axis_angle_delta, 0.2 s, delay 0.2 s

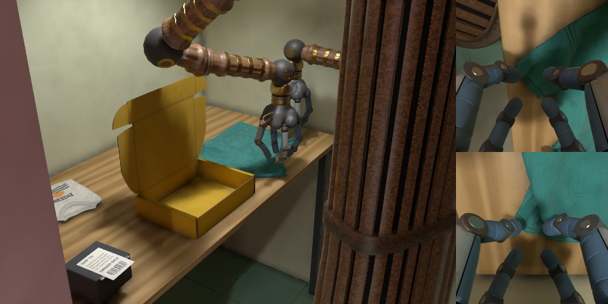R 624 -182 82, 0 0 -100, 96 -29 0, 46, tips 0 -33 179, 33 0 179, 0 32 179, -33 0 179. L 422 7 81, 0 0 -100, 29 96 0, 48, tips 0 34 179, 34 0 179, 0 -34 179, -34 0 179. Base. Camera -875 864 829, 80 -41 -43, -46 -89 -1

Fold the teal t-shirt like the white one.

right position: -0.3 0.0 -1.4; gripper: 3.1; thumb: 0.0 0.5 -0.1; index: -0.5 0.0 -0.1; middle: 0.0 -0.4 -0.1; ring: 0.5 0.0 -0.1
left position: 0.2 0.2 -1.3; gripper: 4.8; thumb: 0.0 0.1 0.1; index: 0.0 0.0 0.0; middle: 0.0 0.0 0.0; ring: 0.0 0.0 0.0
base: 0.0 0.0 0.0
